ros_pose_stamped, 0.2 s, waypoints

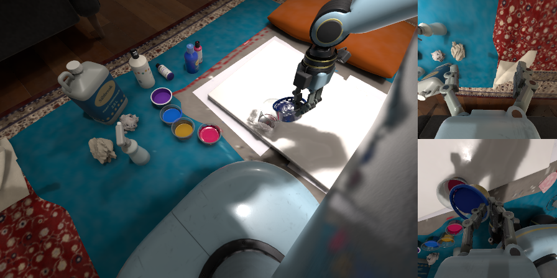R 157 -446 226, -25 6 -97, -94 24 25, 3. L 538 242 345, -5 0 -100, 0 100 0, 104. Head -46 65. Camera 144 -43 666, 29 -30 -91, -72 -70 0
right_pose: {position: {x: 0.1570, y: -0.4458, z: 0.2257}, orientation: {x: 0.607, y: -0.785, z: -0.101, w: 0.079}}
right_gripper: {position: 0.0032}
left_pose: {position: {x: 0.5377, y: 0.2416, z: 0.3446}, orientation: {x: 0.000, y: -1.000, z: -0.002, w: 0.024}}
left_gripper: {position: 0.1040}
head: {pan: -0.801, tilt: 1.139}

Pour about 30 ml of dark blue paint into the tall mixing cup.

right_pose: {position: {x: 0.1617, y: -0.4479, z: 0.2293}, orientation: {x: 0.598, y: -0.781, z: -0.141, w: 0.111}}
right_gripper: {position: 0.0000}
left_pose: {position: {x: 0.5378, y: 0.2416, z: 0.3444}, orientation: {x: 0.000, y: -1.000, z: -0.002, w: 0.024}}
head: {pan: -0.802, tilt: 1.139}
